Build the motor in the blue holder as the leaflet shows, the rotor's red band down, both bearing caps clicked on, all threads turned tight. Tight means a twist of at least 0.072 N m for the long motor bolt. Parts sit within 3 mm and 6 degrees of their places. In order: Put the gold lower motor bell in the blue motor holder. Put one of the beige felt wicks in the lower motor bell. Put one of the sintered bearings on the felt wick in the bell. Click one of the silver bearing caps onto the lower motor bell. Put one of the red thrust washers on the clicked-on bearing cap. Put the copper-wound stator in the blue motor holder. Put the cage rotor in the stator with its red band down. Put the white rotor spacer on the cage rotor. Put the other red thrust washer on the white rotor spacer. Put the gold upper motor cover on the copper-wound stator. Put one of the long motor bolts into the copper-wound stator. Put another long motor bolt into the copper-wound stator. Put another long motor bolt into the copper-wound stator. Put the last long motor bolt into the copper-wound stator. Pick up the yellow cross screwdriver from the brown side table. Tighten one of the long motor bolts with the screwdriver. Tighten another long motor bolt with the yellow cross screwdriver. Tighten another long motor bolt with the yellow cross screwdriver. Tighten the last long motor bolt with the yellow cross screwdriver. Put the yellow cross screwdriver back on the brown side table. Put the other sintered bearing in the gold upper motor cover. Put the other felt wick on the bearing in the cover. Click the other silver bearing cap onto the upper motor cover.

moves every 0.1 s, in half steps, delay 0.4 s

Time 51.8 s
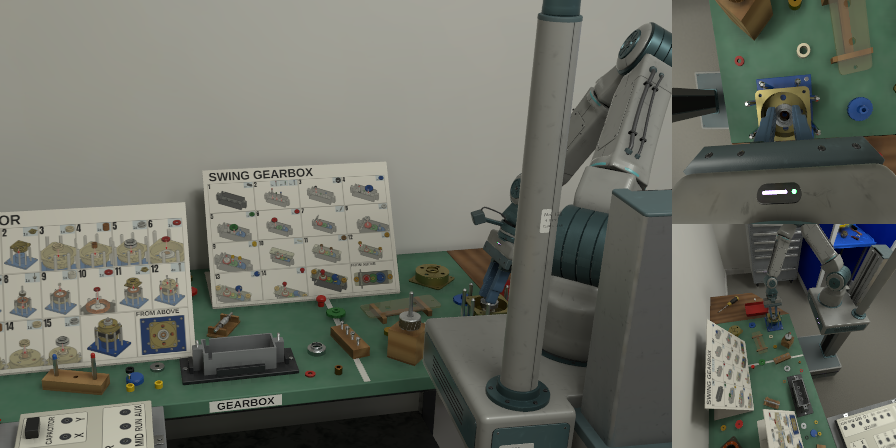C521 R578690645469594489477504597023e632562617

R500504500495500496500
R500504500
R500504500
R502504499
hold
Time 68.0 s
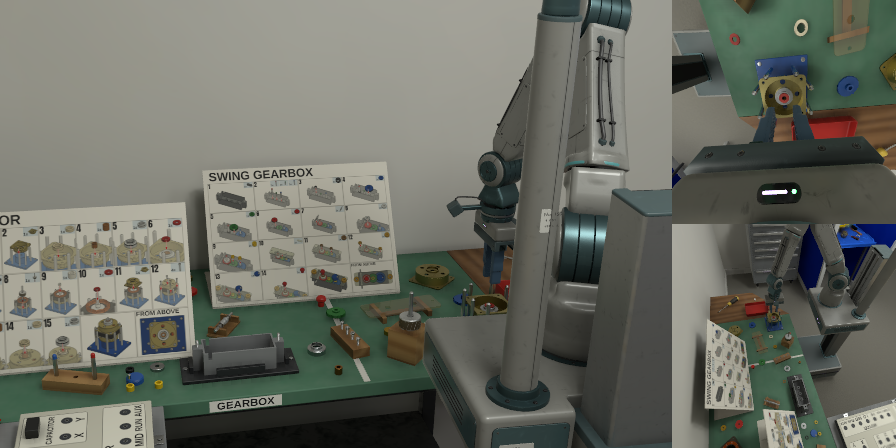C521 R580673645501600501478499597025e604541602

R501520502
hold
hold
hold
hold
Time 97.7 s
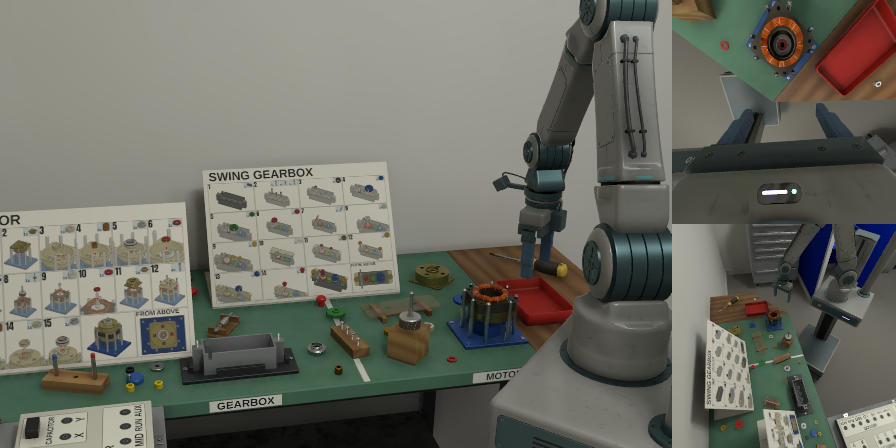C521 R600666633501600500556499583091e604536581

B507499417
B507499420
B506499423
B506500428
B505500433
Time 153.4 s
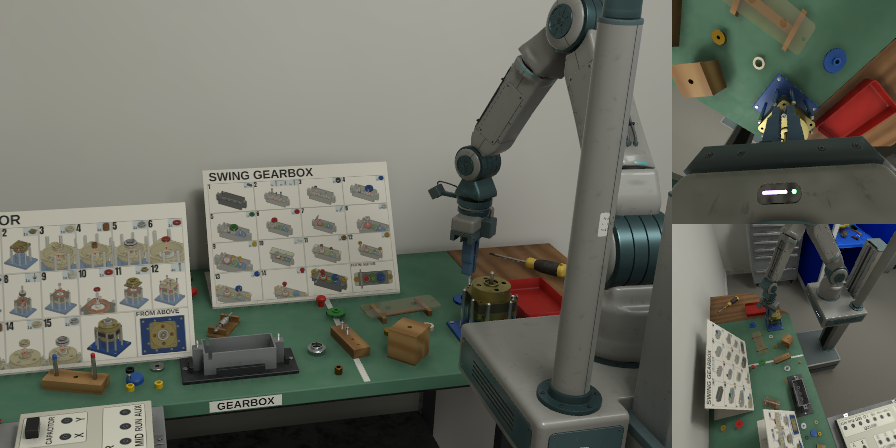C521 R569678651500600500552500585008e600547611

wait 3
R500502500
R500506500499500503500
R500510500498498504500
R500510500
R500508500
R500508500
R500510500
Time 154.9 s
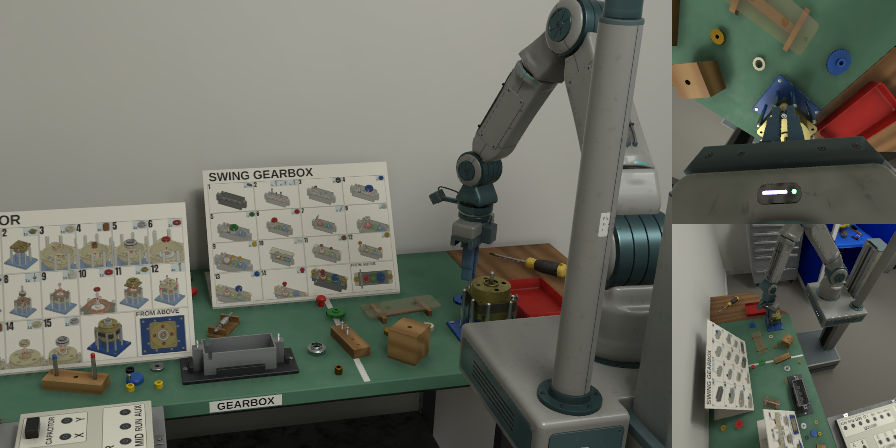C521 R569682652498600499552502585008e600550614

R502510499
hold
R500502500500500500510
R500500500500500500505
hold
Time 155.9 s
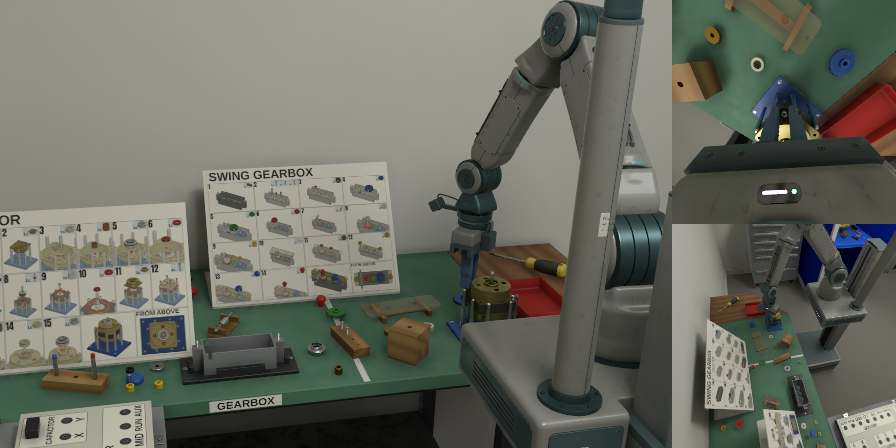C521 R569685651498600499552501585013e599552615

R477468493500506500500
R451478485500510500503
R419496475501518497500
R397512470501526497504
R387522466502532499500
R385524465502534499500
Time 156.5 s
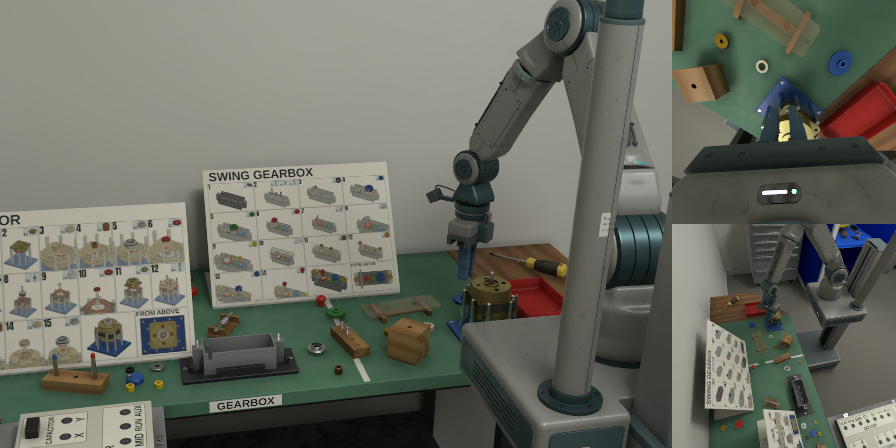C521 R564679650498600499555502583014e598549611

R386524464500536500500
R385524465500536500500
R387522466502534499500e421534483
R393522467502528499503e426536482
R412526472500522500500e437538485
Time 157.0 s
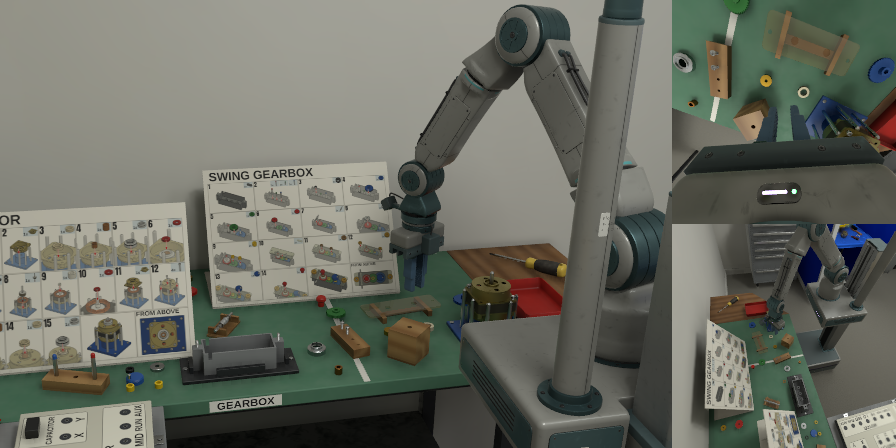C521 R537683641500600500574500567018e579552609

R436532481500516500500
R467534492
R489530497
R500518500
hold
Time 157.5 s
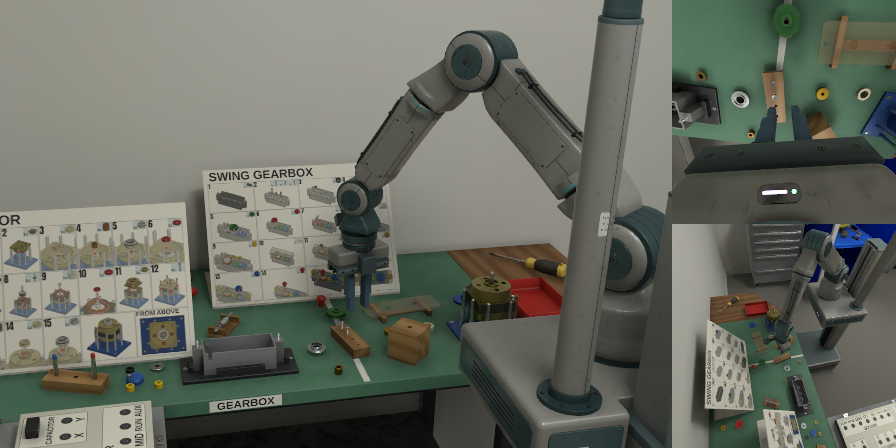C521 R510690633501600501589499545021e558562604

hold
hold
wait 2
R502500499500502500500
hold
R500500500500500500500
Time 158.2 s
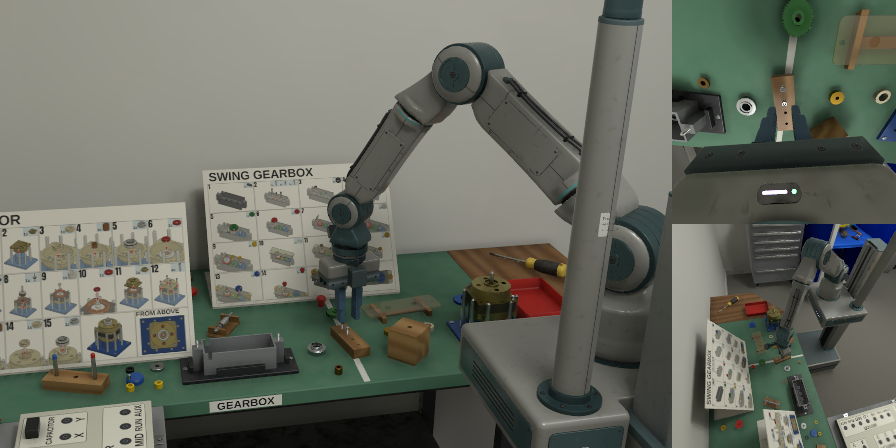C521 R508695632501600501590499543021e553567604

R501510502
R501522502
R501528502
R500526500
R500516500
hold
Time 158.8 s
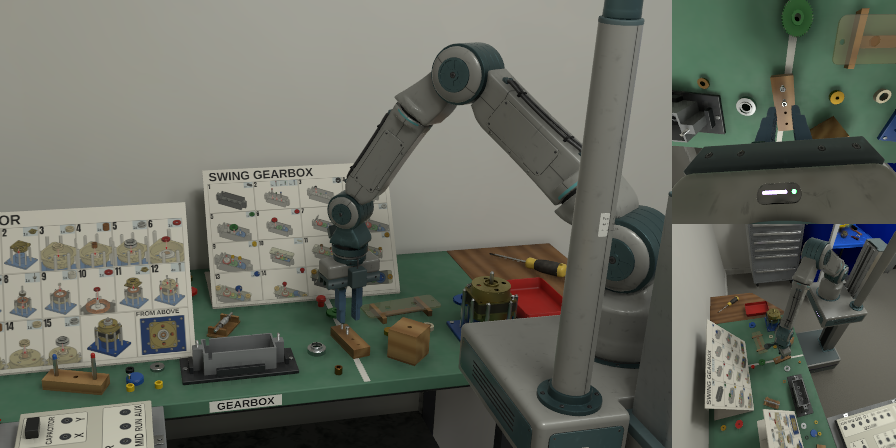C521 R508696632501600501590499543021e553567604

hold
R502498499500500500479
hold
hold
R500500500
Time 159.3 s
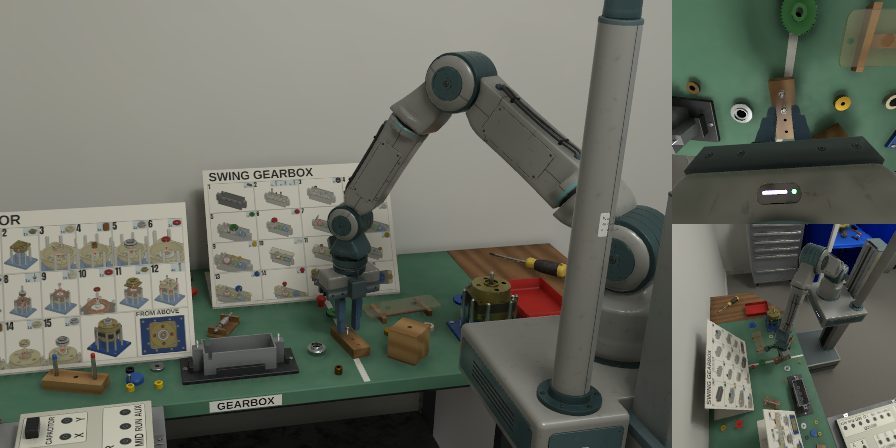C521 R508701632501600501590499543021e551571605

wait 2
R500486500
R501468502
R509446499500506500500
R523432500500514500500
R555434501500524500500
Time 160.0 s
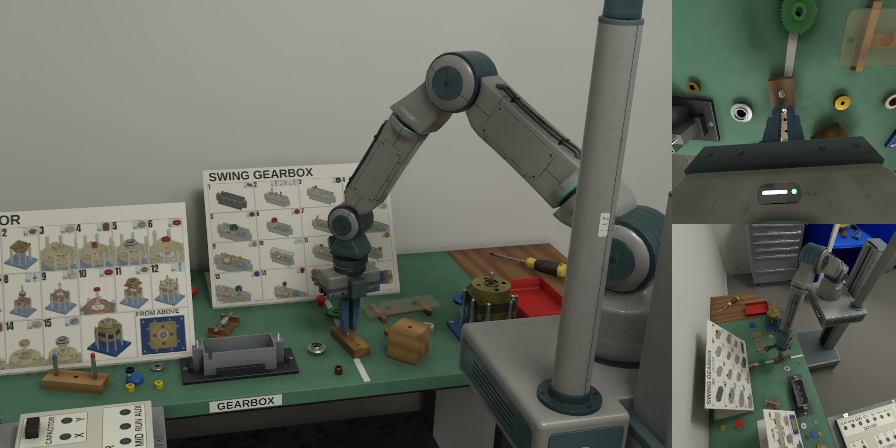C521 R508701632501600501590499543008e551571605

R588444502500534500500
R609452501499544498500
R613456501499550498500
R613458501499554498500
R616458501500554500500
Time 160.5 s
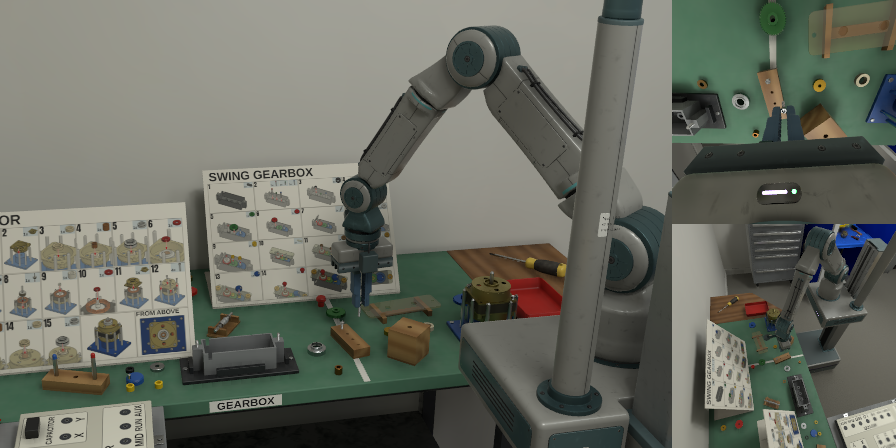C521 R519685633500600501596499527008e562556600

R616458501500554500500
R615460500499552498500
R613464501499546498500
R606474500499538498500
R575510500500528500500
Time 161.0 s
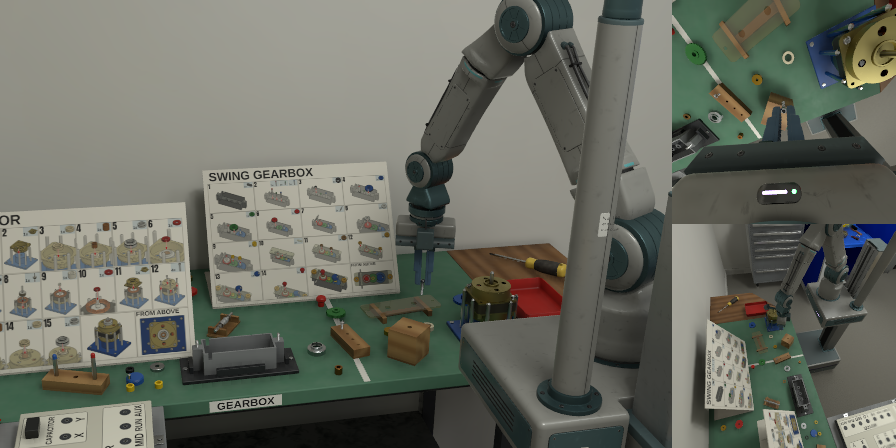C521 R547674633500600501599500483008e576544594

R540544501500518500500
R515552502499508498500
R503536501
R500518500
hold
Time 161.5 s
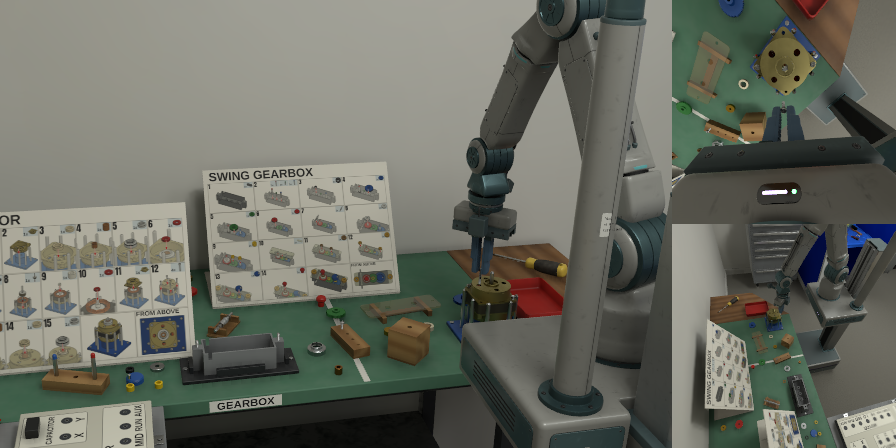C521 R572671634500600500586500449008e590537589

hold
hold
hold
hold
hold
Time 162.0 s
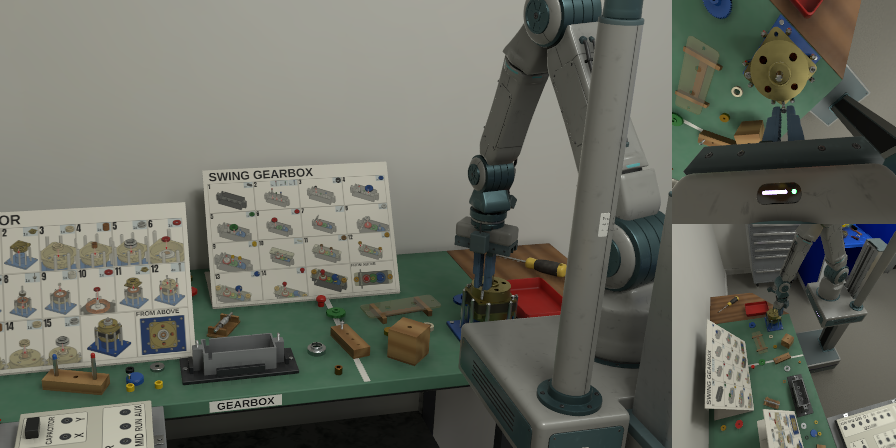C521 R573677634501600500585499448008e587541596

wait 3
R499504498
R499508498499502498500
R500510500
R498510501499500498500
R500508500
R500508500
R500510500
R500512500
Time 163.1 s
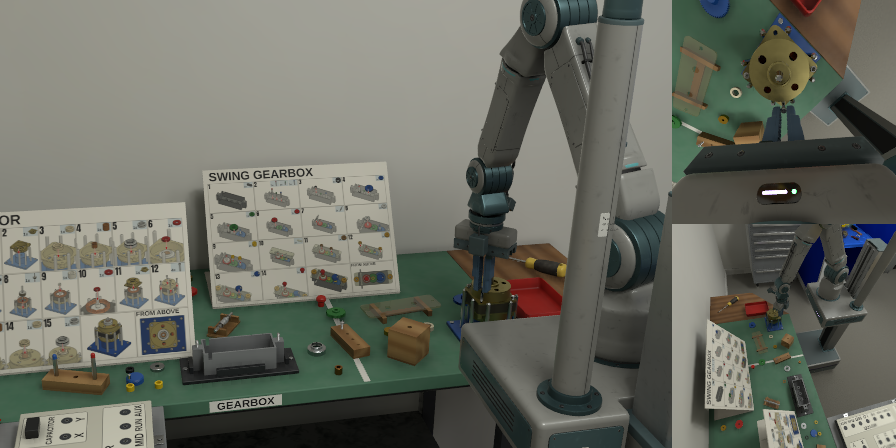C521 R573679634502600499585498447008e586542597

R500512500
R500510500
R500510500
R500510500
R500510500
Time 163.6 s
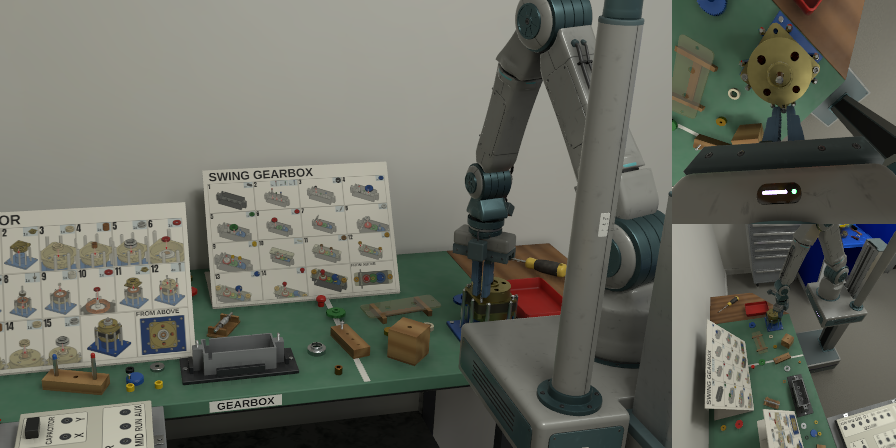C521 R573682634502600499585498447008e584544599

R500506500
R500502500500500500510
R500500500500500500505
hold
hold
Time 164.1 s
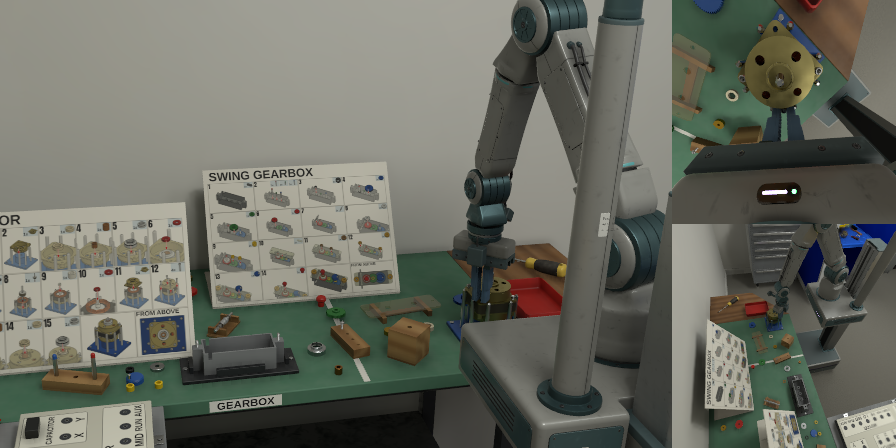C521 R573685634502600499585498447008e583545601

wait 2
R500484500
R496468500500498500500
R473468502500490500500
R443480507500480500503
R409500509500468500500
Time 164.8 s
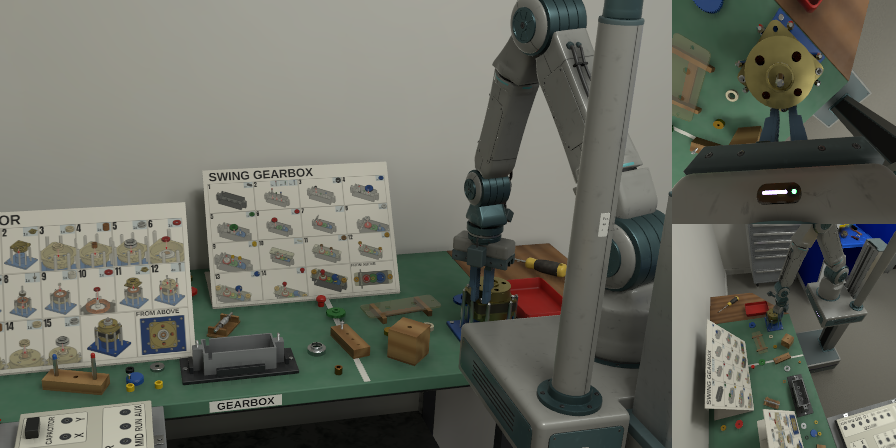C521 R573684634502600499585498447013e584545600

R389514510501456502504
R377522510501446502500
R375522511501442502500
R374522512499440503500
R374522512499440503500
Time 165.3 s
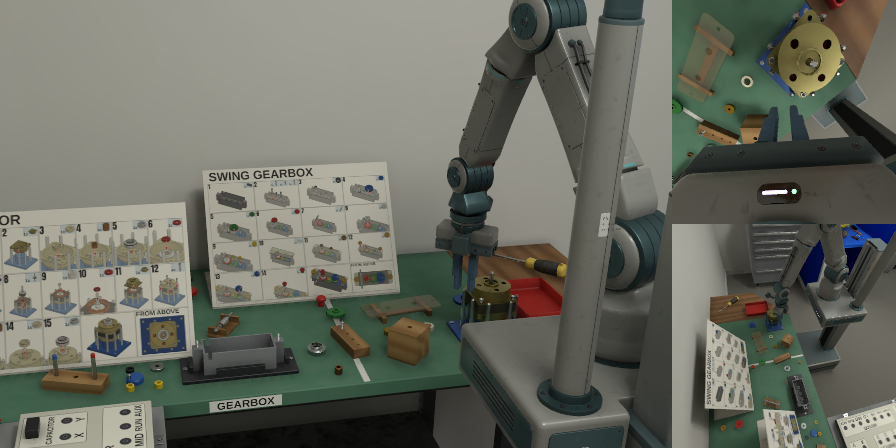C521 R561679635502600500592498460016e580544597

R376522513501444502500
R381522510501450502503
R402526509499462503500
R427532507499474503500
R461534505501486502500
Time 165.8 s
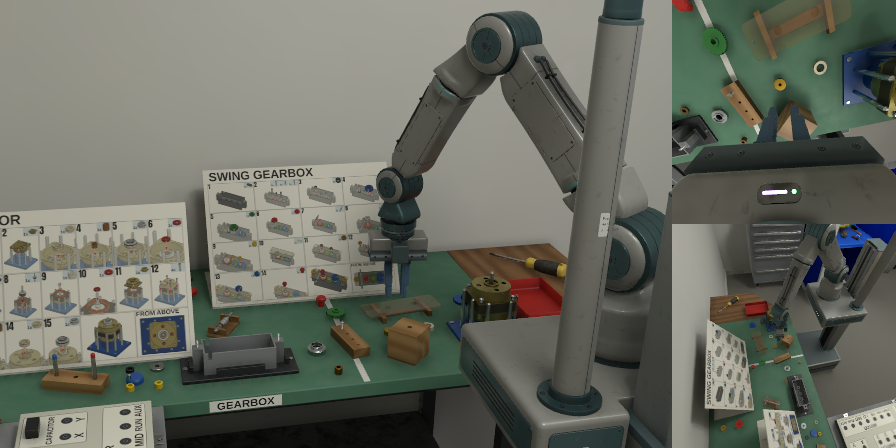C521 R524686638501600500598499518018e562558603

R487530501
R500518500
hold
hold
hold
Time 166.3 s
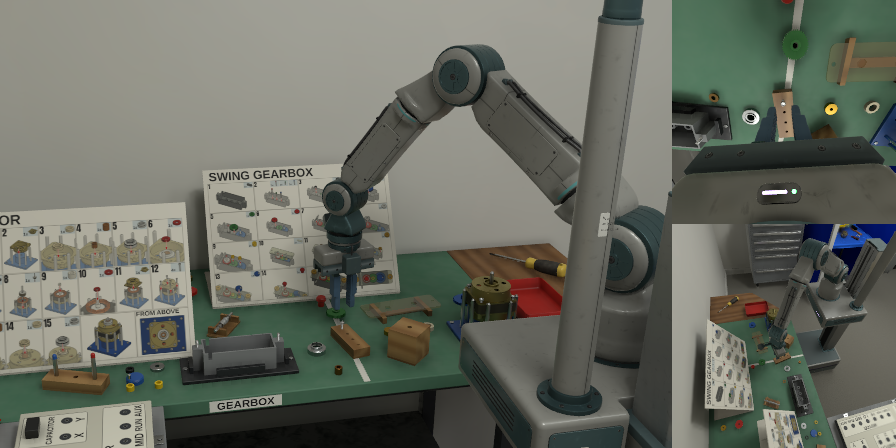C521 R504693639500600501590499543021e553569606

hold
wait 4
R500512500
R500524500500498500500
R500530500
R500524500
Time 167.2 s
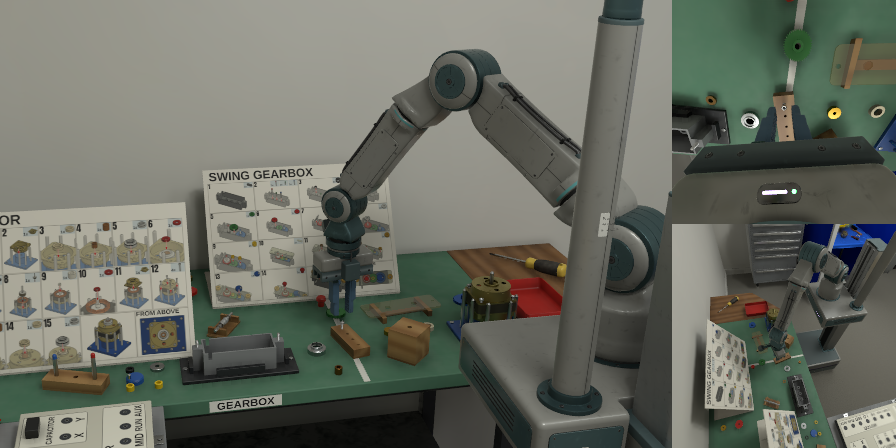C521 R504695639500600501590500543021e553570606

R502514499
hold
R500500500
R500500500500500500479
hold
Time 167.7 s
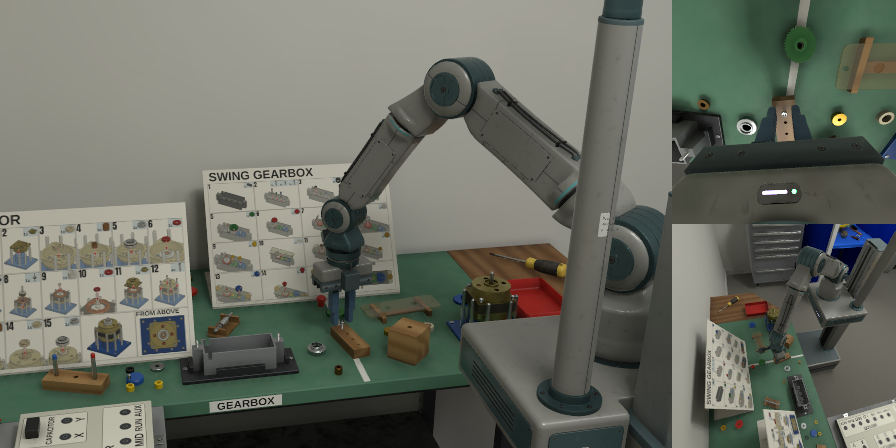C521 R504701639500600501590500544021e551574608

hold
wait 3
R500484500
R501464502500502500500
R507440500500506500500e526460493
R520426502500512500500e538448489
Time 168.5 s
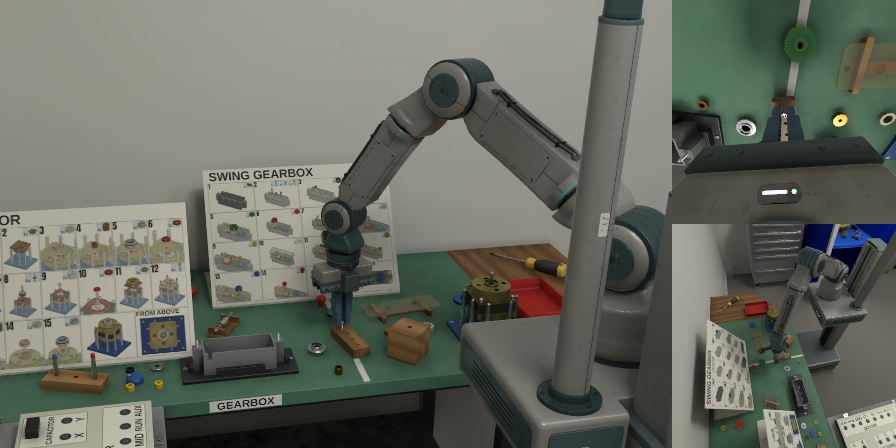C521 R504701639500600501590500544008e550574608

R551422511500520500500e549438484
R585432516499530498500
R607448521499536498500
R620464523500540500500
R624472522500544500500
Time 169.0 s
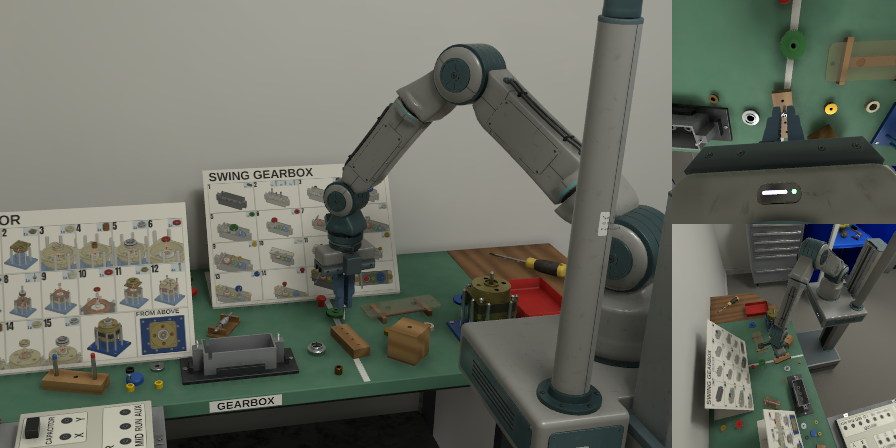C521 R507688640500600501593500538008e559563605

R624472522499546498500
R622472523499546498500
R622472523499546498500
R622472523500544500500
R622474523500540500500
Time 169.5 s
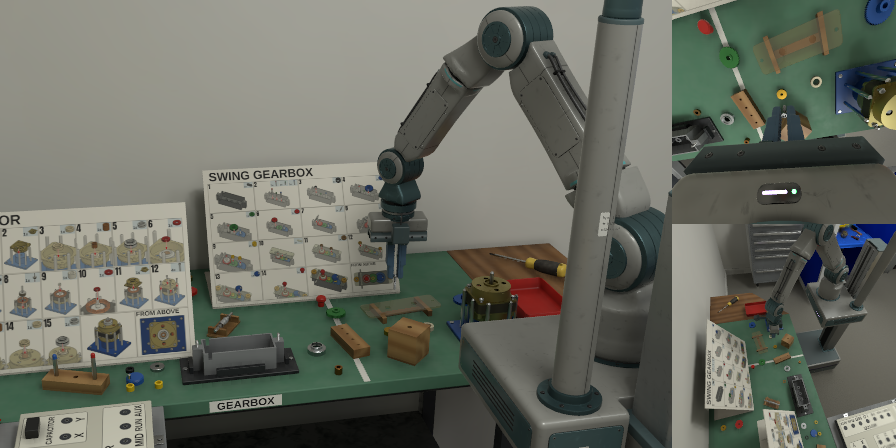C521 R534677645500600501600500506008e573551602

R621476522500536500500
R614484521499532498500
R582516515499524498500
R547548508500516500500
R521554504
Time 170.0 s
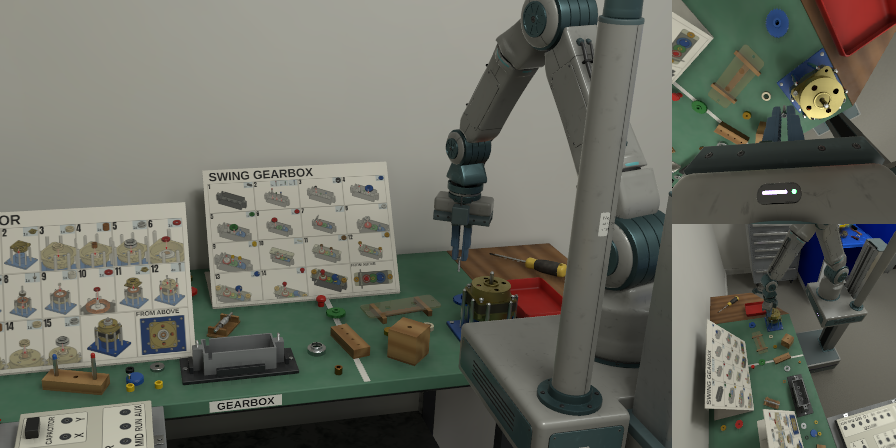C521 R567669652500600501594500466008e588543600

R506540501500502500500
R500520500
hold
hold
hold
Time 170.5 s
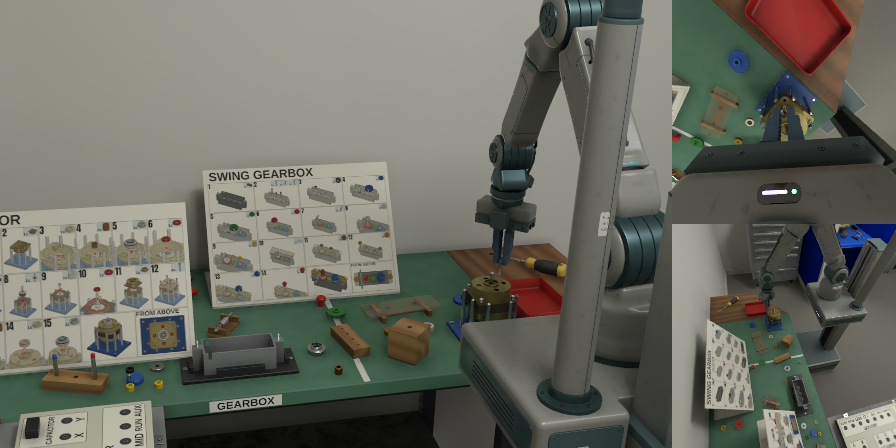C521 R586675656500600500586500448008e595544605

hold
hold
hold
hold
hold
R500502500
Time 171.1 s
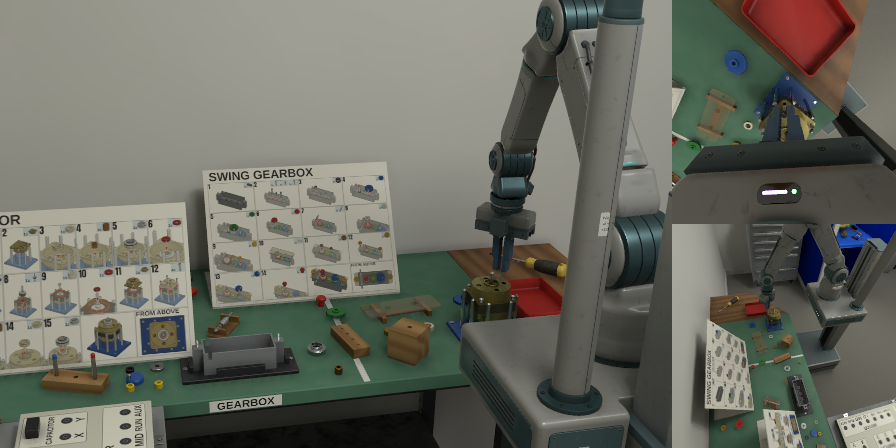C521 R586677656500600500585500448008e594546607

R502506499503500501500
R502508499
R502508499501500502500
R500508500
R500510500
R500510500
R500510500
R500510500
